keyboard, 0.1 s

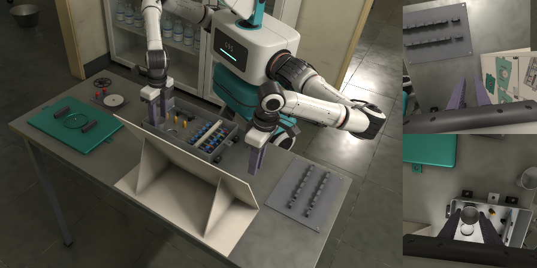R -116 827 1005, 0 100 0, 55 0 83, 49. L 199 753 714, 0 100 0, -55 0 -83, 23. Base. Camera 1714, 3 66 75, 100 -5 0

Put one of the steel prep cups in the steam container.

R> f1 x10
